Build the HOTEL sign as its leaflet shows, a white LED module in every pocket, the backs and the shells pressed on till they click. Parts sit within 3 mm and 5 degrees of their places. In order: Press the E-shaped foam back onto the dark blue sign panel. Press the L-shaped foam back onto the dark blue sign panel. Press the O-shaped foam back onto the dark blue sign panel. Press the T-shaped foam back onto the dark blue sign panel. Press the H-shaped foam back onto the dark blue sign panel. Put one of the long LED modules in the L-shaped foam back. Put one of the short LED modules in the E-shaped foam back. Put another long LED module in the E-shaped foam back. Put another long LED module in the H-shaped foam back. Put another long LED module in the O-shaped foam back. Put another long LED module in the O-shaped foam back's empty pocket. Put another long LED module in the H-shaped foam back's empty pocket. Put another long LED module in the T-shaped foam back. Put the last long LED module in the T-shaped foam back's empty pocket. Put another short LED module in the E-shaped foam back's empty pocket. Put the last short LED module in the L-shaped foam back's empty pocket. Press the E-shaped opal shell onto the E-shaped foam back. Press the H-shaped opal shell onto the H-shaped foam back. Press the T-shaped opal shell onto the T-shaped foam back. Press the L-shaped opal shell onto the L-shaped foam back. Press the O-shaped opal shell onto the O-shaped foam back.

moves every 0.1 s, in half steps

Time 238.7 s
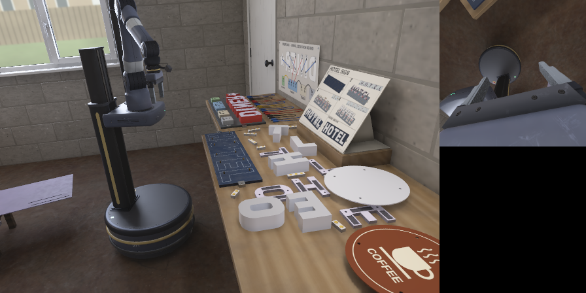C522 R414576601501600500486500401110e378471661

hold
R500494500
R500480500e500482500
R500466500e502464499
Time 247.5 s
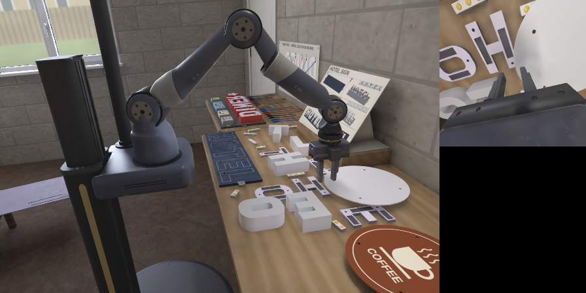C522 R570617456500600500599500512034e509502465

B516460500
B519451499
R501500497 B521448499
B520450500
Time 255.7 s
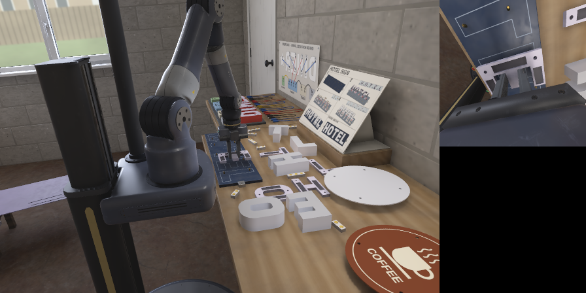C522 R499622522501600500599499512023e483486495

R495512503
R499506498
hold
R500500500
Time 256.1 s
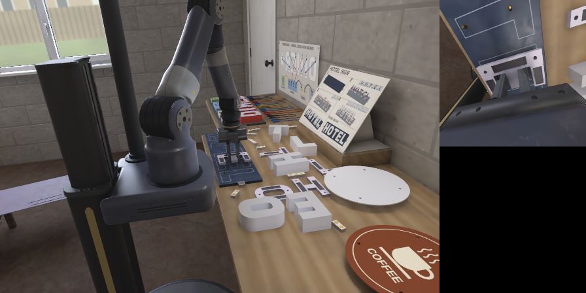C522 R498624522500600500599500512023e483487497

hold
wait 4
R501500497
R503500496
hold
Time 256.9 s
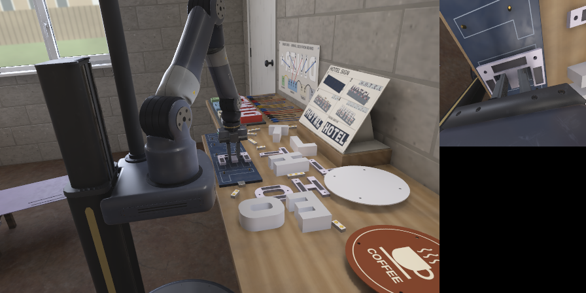C522 R499624522500600500599500512023e484487497

hold
hold
R495506498502498499500
R493514499
R495518498
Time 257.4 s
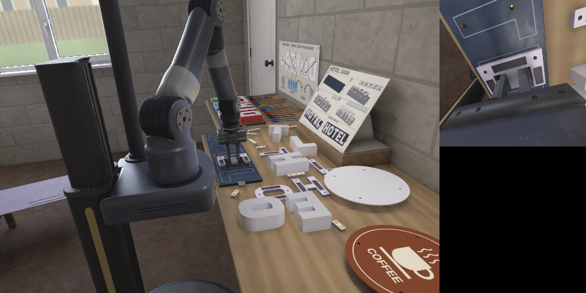C522 R498626522501600500599499513023e484488498

R497516499
R499514498
R501514497
R501514497
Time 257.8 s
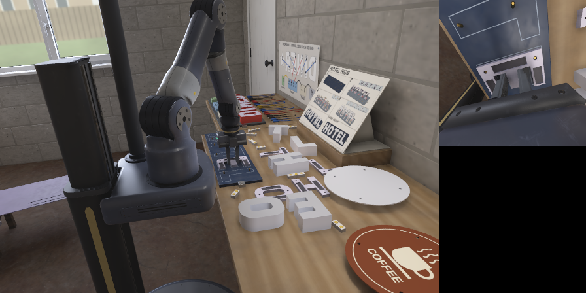C522 R497628523501600500599499513023e485490500

R501514497
hold
hold
R501506497
R501498497
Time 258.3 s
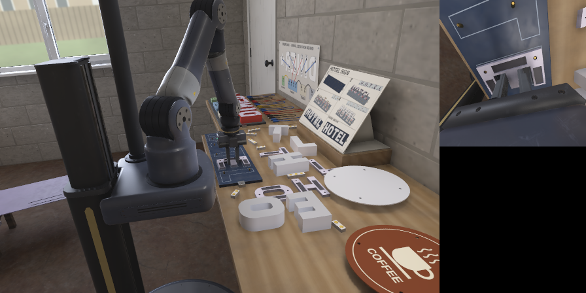C522 R497628523501600500599499513023e485491500

R501496497
hold
hold
R499498498
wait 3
R499498498500500500510
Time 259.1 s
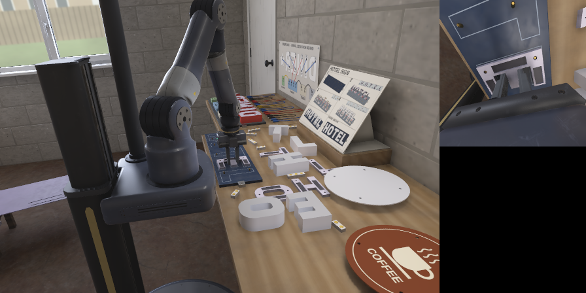C522 R497628523501600500599499513023e485490500

R501498497500500500509
hold
R499500498
R499494498
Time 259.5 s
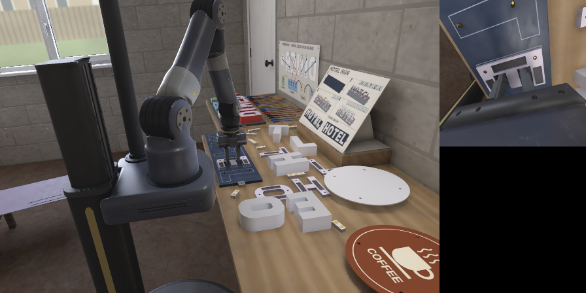C522 R497628522501600500599499513032e485490500

R504476498
R517462493
R544458488
R569462481500500500504
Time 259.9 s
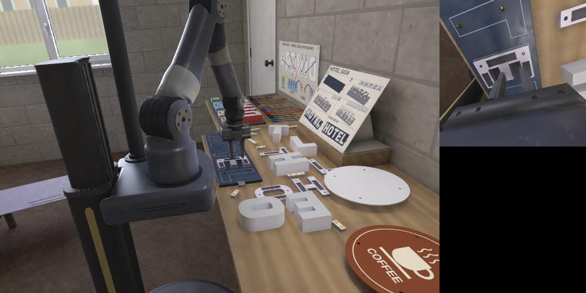C522 R504621521501600501599499513032e485486495

R591470479
R602478475500498500500
R604484474
R601488474
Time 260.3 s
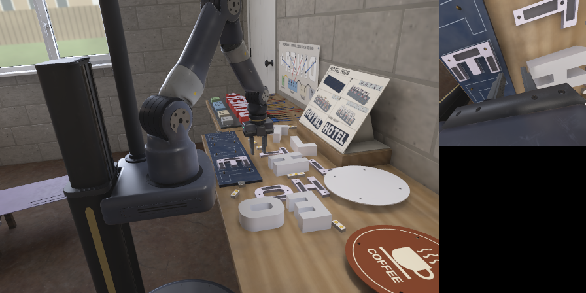C522 R523617517500600501599500514036e495485487

R603490473
R605492472499498498500
R604492474
R602492475
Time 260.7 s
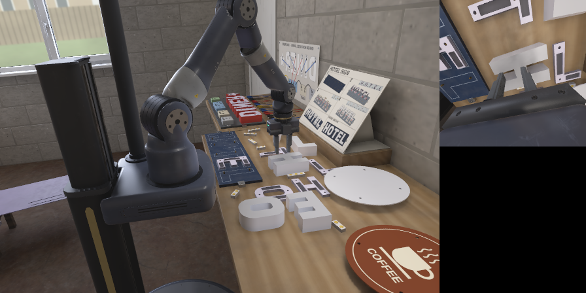C522 R548615511500600500599500515036e505490481

R603494473
R601502474500498500500
R600512474
R592522476
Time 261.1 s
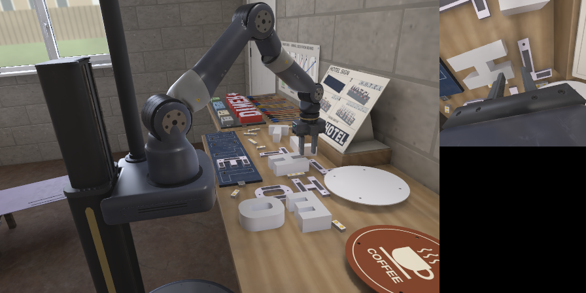C522 R571616505500600500599500516036e516498477

R571532480
R545536487
R520530494
R505520497
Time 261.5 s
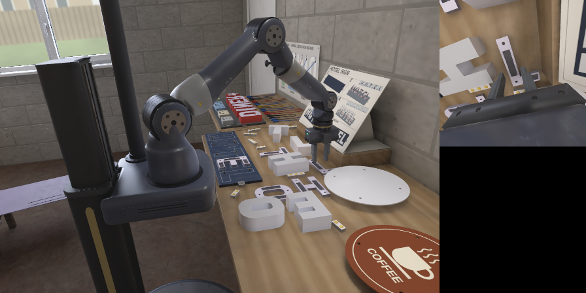C522 R579623504500600500599500516036e524508476

R499510498
hold
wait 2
R499500498
hold
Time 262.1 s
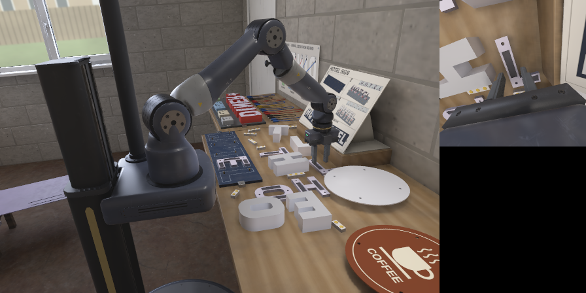C522 R579624503500600500599500516036e524509477

R497512499
R494526501500498500500
R494530501
R497524499
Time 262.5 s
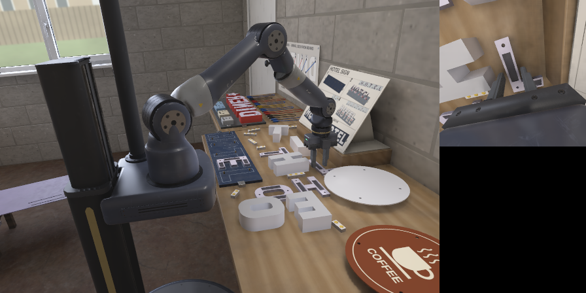C522 R579629504500600500599500517036e525512478

R499514498
R499504498501500497473
hold
R497496499500500500500
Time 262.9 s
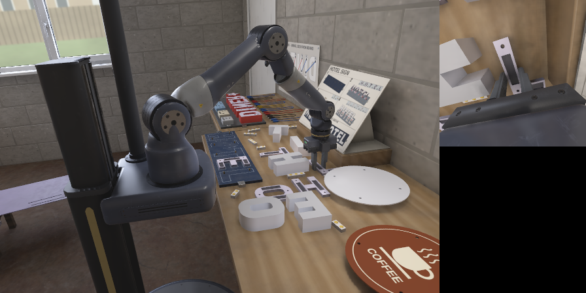C522 R579631504501600500599499517026e526513478

hold
hold
hold
R499496498
R499482498
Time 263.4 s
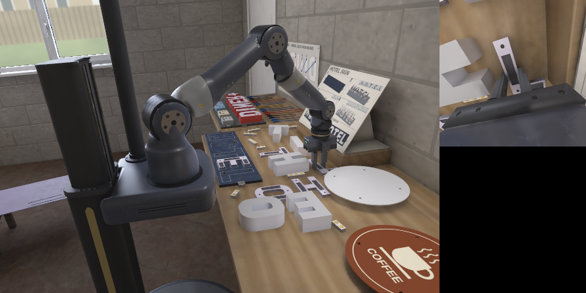C522 R579630504501600500599499517025e526513478

R499464498500502500500
R487438498500508500500
R471418497500516500500
R447416499500528500500
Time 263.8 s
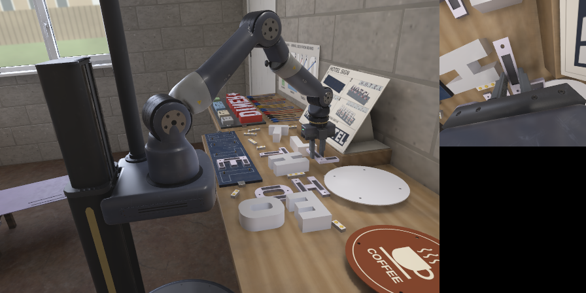C522 R575616504501600500600499508025e521503476

R425430499500542500500
R404454499500554500500
R394478497501560502500
R390498497501562502500
